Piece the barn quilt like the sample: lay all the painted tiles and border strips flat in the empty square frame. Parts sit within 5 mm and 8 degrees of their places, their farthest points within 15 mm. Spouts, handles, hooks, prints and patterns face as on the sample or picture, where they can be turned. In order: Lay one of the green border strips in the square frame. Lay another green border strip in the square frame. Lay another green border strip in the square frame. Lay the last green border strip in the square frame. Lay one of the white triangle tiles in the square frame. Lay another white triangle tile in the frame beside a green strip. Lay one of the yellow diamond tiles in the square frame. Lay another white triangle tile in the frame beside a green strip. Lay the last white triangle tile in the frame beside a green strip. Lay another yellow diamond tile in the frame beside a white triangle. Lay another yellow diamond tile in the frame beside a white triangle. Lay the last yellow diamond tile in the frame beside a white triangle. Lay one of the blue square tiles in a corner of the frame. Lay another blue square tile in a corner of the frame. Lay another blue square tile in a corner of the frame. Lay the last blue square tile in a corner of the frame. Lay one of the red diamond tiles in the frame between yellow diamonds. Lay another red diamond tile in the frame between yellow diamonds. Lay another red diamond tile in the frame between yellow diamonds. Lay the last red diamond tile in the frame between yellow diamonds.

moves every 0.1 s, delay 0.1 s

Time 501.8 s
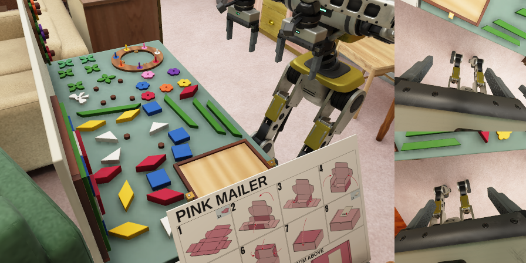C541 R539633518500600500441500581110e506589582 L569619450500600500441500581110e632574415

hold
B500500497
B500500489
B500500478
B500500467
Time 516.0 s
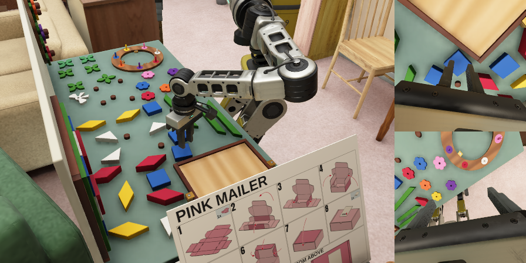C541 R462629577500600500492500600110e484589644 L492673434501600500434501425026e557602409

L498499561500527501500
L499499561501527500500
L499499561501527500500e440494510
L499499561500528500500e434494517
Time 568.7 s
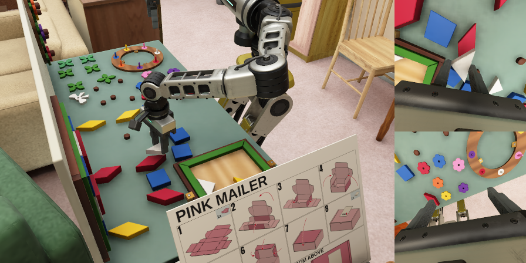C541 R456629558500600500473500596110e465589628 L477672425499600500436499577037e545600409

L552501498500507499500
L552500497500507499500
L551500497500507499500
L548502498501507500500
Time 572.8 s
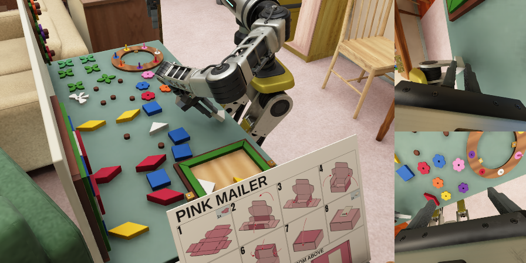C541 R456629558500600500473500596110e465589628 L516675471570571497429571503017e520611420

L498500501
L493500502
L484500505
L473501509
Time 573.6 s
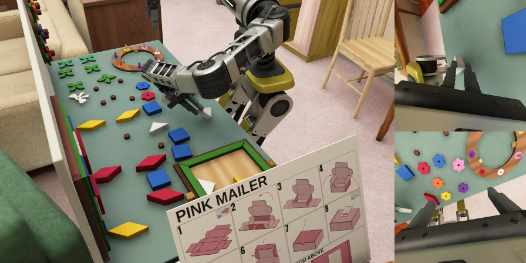C541 R456629558500600500473500596110e465589628 L502675476571571497429571503017e510613427

L496509501
L499507500
L500504500500500500517
L500502500
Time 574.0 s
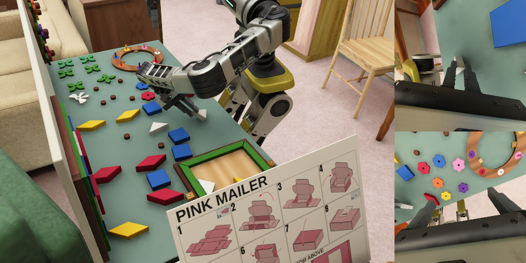C541 R456629558500600500473500596110e465589628 L499678477571571497429571503017e508615430

hold
hold
L500500500500500500516
hold
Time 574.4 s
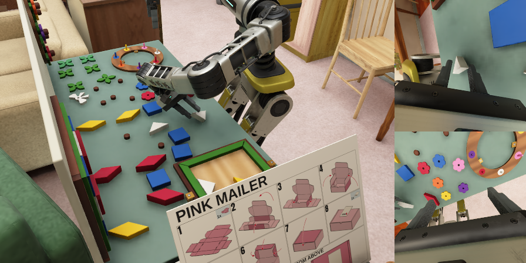C541 R456629558500600500473500596110e465589628 L499679477571571497429571503034e508615430

hold
hold
L500500500500500500510
hold
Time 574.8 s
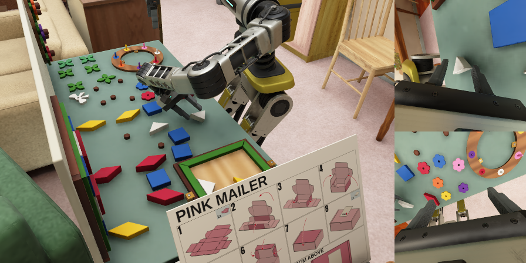C541 R456629558500600500473500596110e465589628 L499679477571571497429571503060e508615430

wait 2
L499499500
L498497500
L496495500
L494493500
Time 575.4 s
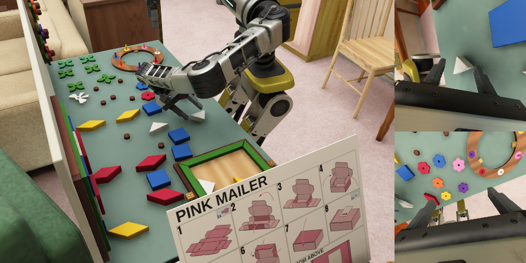C541 R456629558500600500473500596110e465589628 L499678477571571497429571503060e508615430

L494493501
L495494501e495491503
L497494500500501501500e496489502
L499493500500503503500e499488499
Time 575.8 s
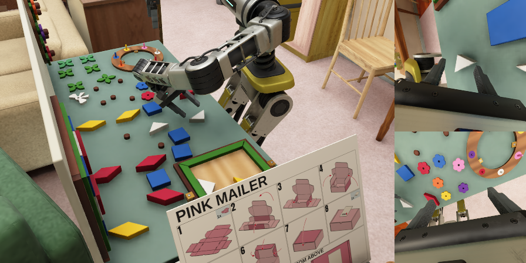C541 R456628558500600500473500596110e465589628 L496675477570571497429571503060e506612431

L502494499501507507500e501485496
L504496499502513512500e505488493
L505499499503518517488e509491490
L506502499505521521500e513490487
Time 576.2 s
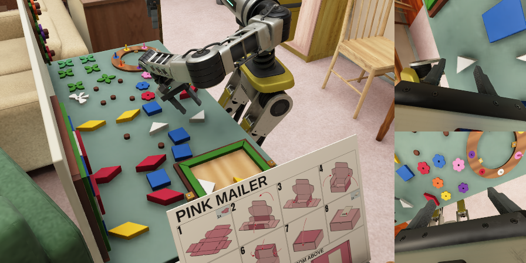C541 R456629558500600500473500596110e465589628 L497673477559580489421560516060e507607429

L506503500508522521500e518490483
L505502502510523521500
L506501502512523520500
L506501503513522518500
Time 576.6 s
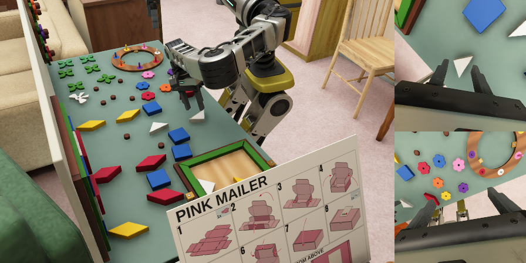C541 R456629558500600500473500596110e465589628 L500674477524596485418528550048e514603423

L505504503512519515500
L505510503510514510500
L503514502506509506500
L502514502503504503500
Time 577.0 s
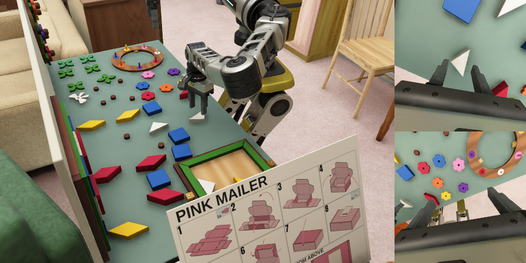C541 R456629558500600500473500596110e465589628 L502677478502600498431502572048e528604415

L501510501501501501500
L500505500
hold
hold
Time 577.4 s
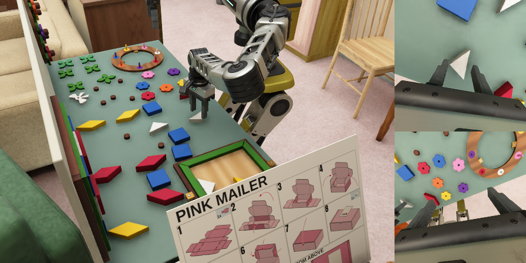C541 R456629558500600500473500596110e465589628 L502681478500600500433500574048e529606414

hold
L502500500500498500500
L503500500500496500500
L504502500500495500500
L504505501500495500500
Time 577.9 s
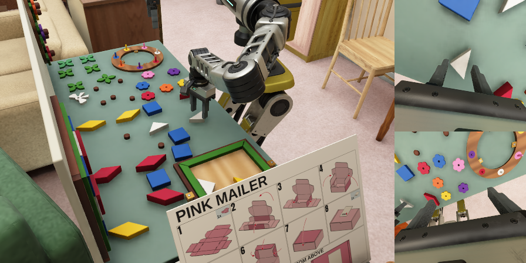C541 R456629558500600500473500596110e465589628 L503681478500600500430500572048e530607414

L503508501500496500500
L501510501
L500507500
L500503500
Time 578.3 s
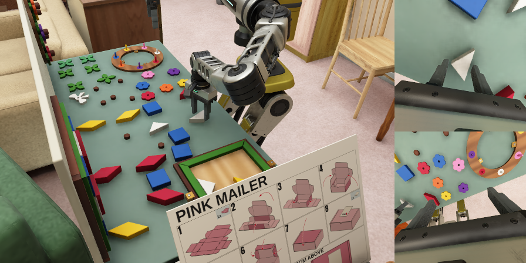C541 R456629558500600500473500596110e465589628 L504684479500600500426500568048e530609414

hold
hold
L500500500500500500460
L500500500500500500460
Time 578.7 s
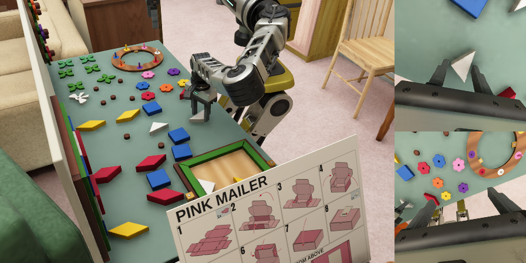C541 R456629558500600500473500596110e465589628 L504685479500600500426500568048e530609414

L500500500500500500461
hold
L500499500
L500494500
L500487499
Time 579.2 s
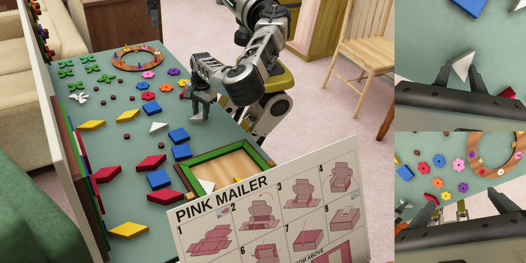C541 R456629558500600500473500596110e465589628 L504684479500600500426500568036e529609414

L499479497
L497475493
L493479481
L489487469
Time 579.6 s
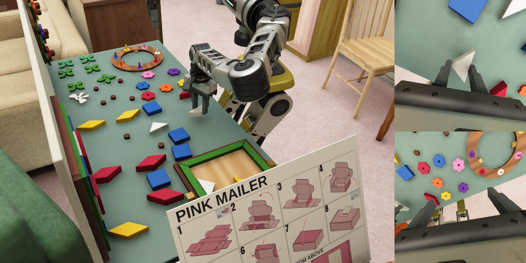C541 R456629558500600500473500596110e465589628 L503675476500600500427500568036e532605413

L487494461500501500500
L490498458500502500500
L501500457500505500500
L513500457499509500500
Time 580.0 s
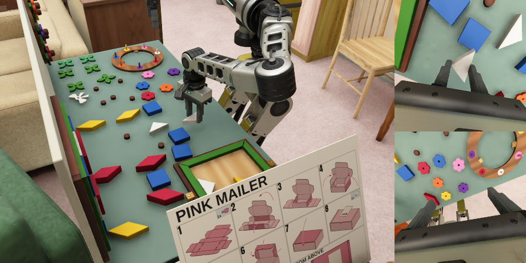C541 R456629558500600500473500596110e465589628 L499672459500600501428500570036e546602409

L521500457499511500500
L524500458500511500500
L525500459500511500500
L524501460499512499500
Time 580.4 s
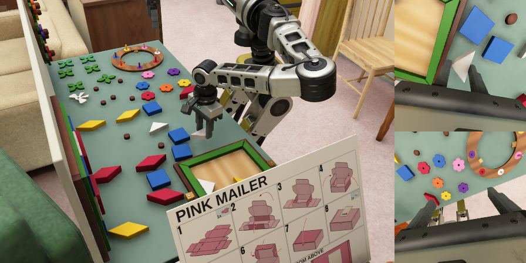C541 R456629558500600500473500596110e465589628 L508672440500600501440499580036e569601409

L522502463499511499500e537502512
L520504468500509500500e530503511
L513507479500506500500e518502507
L506509490499503500500
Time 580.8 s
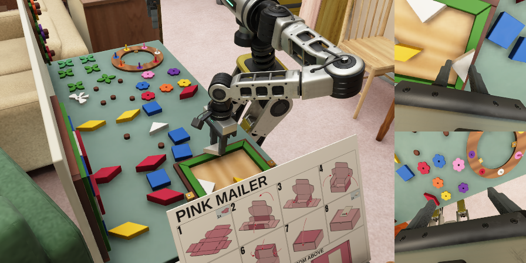C541 R456628558500600500473500596110e465589628 L518674425500600501452499588036e586602413

L501506496
hold
hold
hold
L501504501
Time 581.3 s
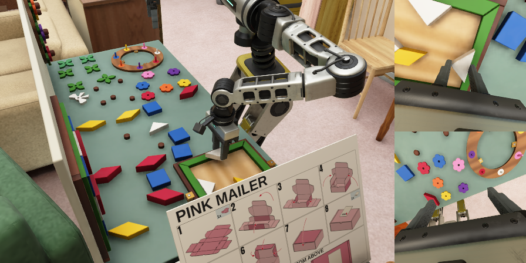C541 R456629558500600500473500596110e465589628 L519676423500600500454500589036e588602414

L501509501
L500511500
L500511500500501500500
L500510501
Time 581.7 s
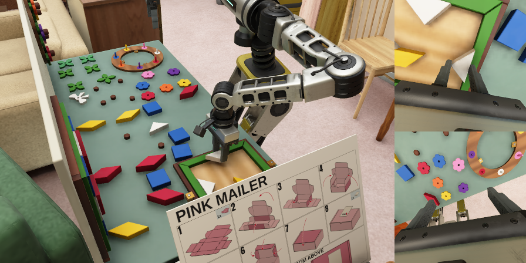C541 R456629558500600500473500596110e465589628 L519679423500600500454500589036e587602414

L500507502
L499504501
L499502500500500500510
L500501500501500500506
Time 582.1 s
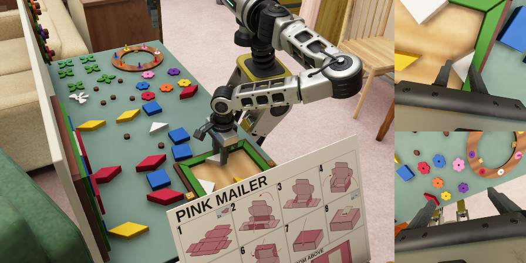C541 R456629558500600500473500596110e465589628 L519682424500600500454500589036e585602413

L501499500
L500494500
L498487502
L491482507500499500500
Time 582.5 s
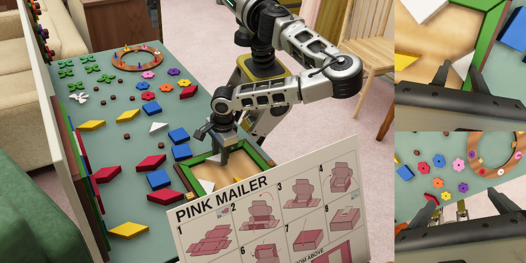C541 R456629558500600500473500596110e465589628 L519681424500600500454500589042e586601413

L483482514499498500506
L472488523500497500500
L464495529500496500500
L461499531500496499500
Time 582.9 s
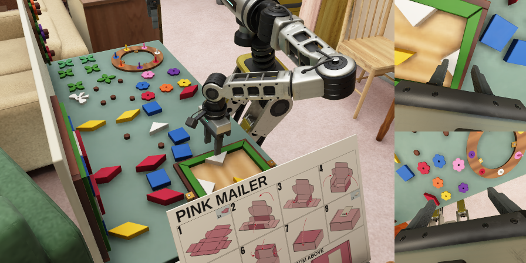C541 R457629558500600500473500596110e465589628 L511674430500600500452500588048e579601411

L461500532500496500500
L461500532500496501500e444497499
L461500532501496500500
L461500531501496500500
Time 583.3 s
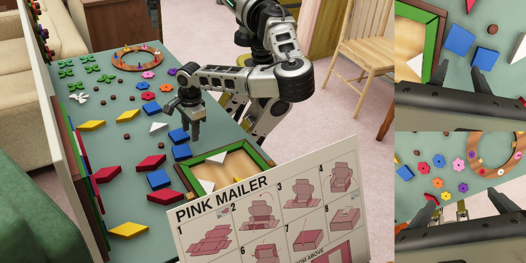C541 R456629558500600500473500596110e465589628 L494674444500600500447500585048e554601408

L461500532500497500500
L461500532500497501500
L463501531500496501500
L469506525500497500500
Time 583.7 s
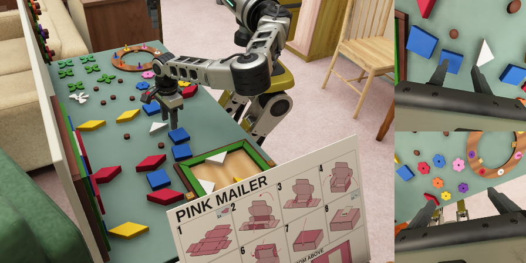C541 R456629558500600500473500596110e465589628 L476674458500600500442500581048e530601414

L476510519500498500500e471503517
L487513511
L495513504
L499509500501500501500
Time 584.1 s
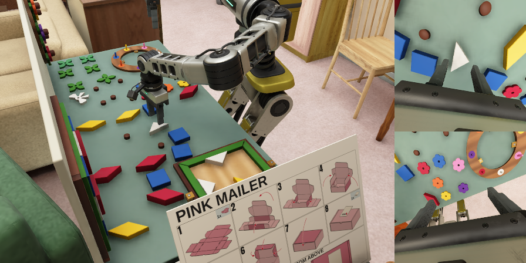C541 R456629558500600500473500596110e465589628 L466678466501600500439501579048e517603421

hold
L500500500
hold
hold
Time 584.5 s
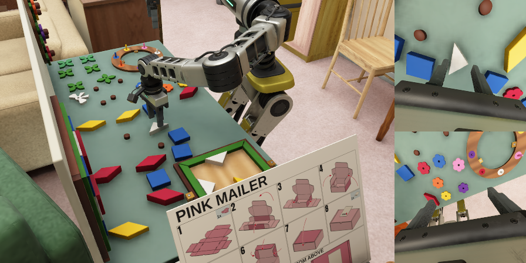C541 R456629558500600500473500596110e465589628 L465681467500600501439500579048e517604421

L500504499
L500508498500499500500
L500509499
L500507500
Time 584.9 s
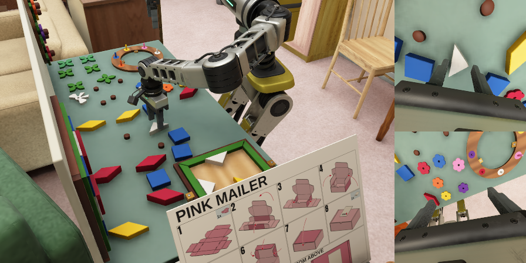C541 R456629558500600500473500596110e465589628 L465683466500600501438500579048e517605421

L500504500
L500502500500500500460
L500501500500500500460
L500500500500500500490
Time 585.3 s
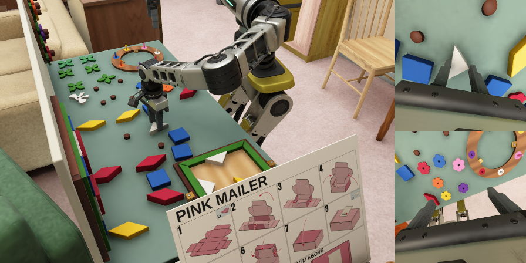C541 R456629558500600500473500596110e465589628 L465684466500600501438500579038e517606421

L500500500500500500490
L500499500500500500490
L500493500
L500484500
L504476497500498500500
L512474492500494500500
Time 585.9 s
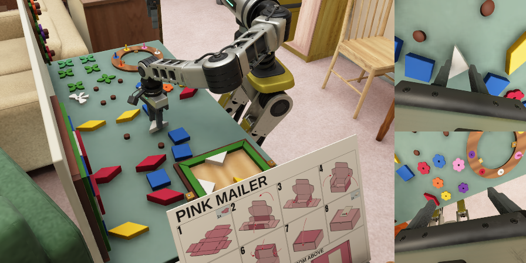C541 R456629558500600500473500596110e465589628 L465681466500600501438500579037e517604421

L526480483500487500500
L539490475500481499500
L547497470500477499500
L550500468500475500500
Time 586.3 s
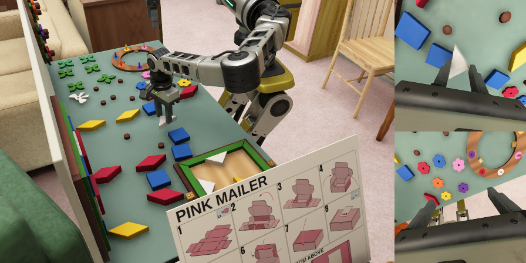C541 R456629558500600500473500596110e465589628 L476672459500600500425500566037e530601414

L551500467500475500500
L551500467500475499500
L551500467499475499500
L550501467499475499500
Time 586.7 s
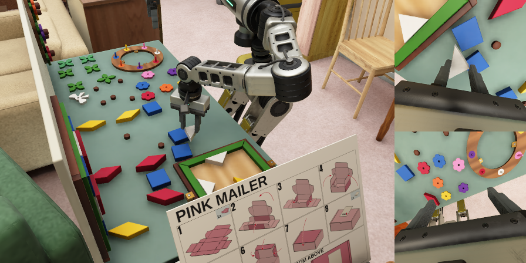C541 R456629558500600500473500596110e465589628 L499672445499600501405499533037e559601408

L550500467500474500500
L551500467500474500500e569502525
L551500467500475499500e565505531
L550500468500476499500e557502534
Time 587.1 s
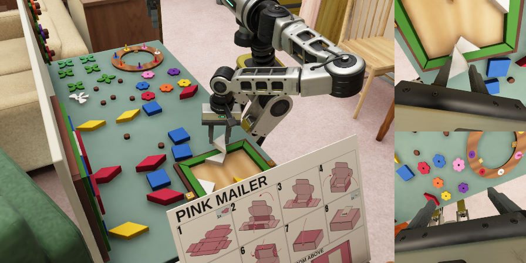C541 R456629558500600500473500596110e465590628 L521672431499600500400499494037e590601415

L547502470500477500500e547499535
L541503473499479499500e536499530
L527506482499486499500
L514510491500493499500
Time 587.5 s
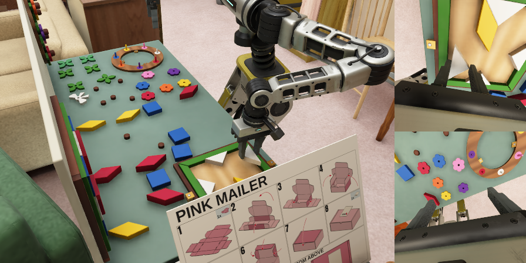C541 R457628558500600500473500596110e465589628 L542673418499600500409499459037e611602430

L505507496
hold
hold
hold
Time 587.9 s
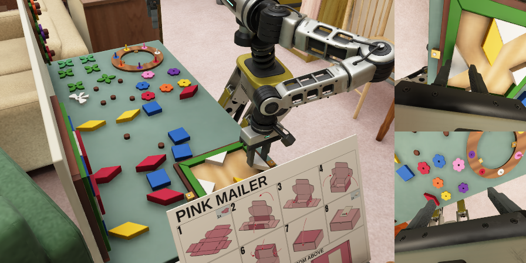C541 R456629558500600500473500596110e465589628 L546676415500600500411500454037e613602432

L499505500
L498509499
L498511499
L499511500
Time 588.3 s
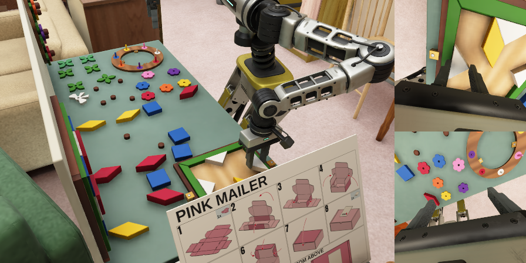C541 R456629558500600500473500596110e465589628 L545678415500600500411500454037e612602431

L501510501
L501507501
L501504501
L500502500500500501510
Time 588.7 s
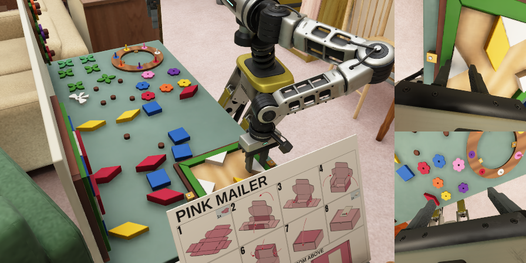C541 R456629558500600500473500596110e465589628 L545682415500600500411500454037e611602430

L500501500500499501506
hold
hold
L500499500
L500493500e501502502
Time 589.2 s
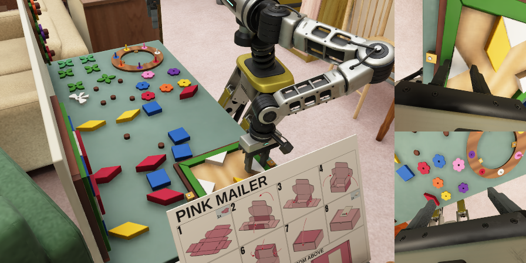C541 R456629558500600500473500596110e465589628 L545682415499600500412500453043e611602430

L497486501e501503502
L487482505501497500500e496504496
L475482511502494501505
L460489516503491502500
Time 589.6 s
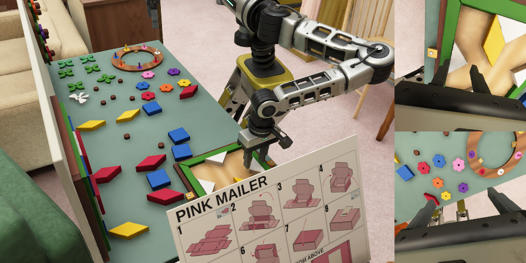C541 R457628558500600500473500596110e465589628 L543677416499600501413500451043e611603430

L449496520504489503500
L444499522504487503500
L444500522504487503500
L444500522504487504500
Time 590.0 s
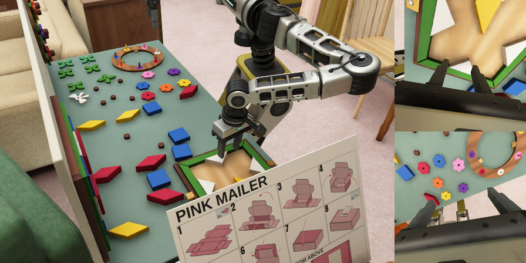C541 R456629558500600500473500596110e465589628 L522674424495600505422500438048e595603418

L444500522504487504500
L444499522504487505500
L444499522504487505500
L444500522504487505500
